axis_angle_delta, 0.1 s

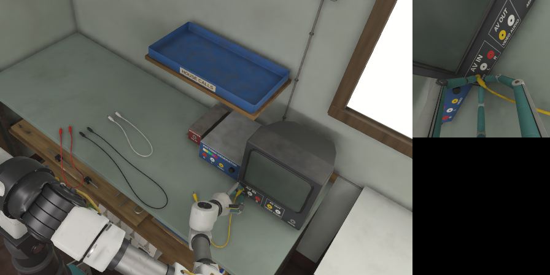R 633 -389 38, 85 -3 -53, -53 2 -85, 23, tips 0 -18 200, 16 8 200, -15 8 199. Base. Camera -183 -690 1283, 58 34 -74, 57 -81 8

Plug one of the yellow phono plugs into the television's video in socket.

position: -0.9 0.0 -0.6; rotation: -0.08 -1.00 0.00 4.6; thumb: 0.0 0.0 0.0; index: 0.0 0.0 0.0; middle: 0.0 0.0 0.0
base: 0.0 0.0 0.0
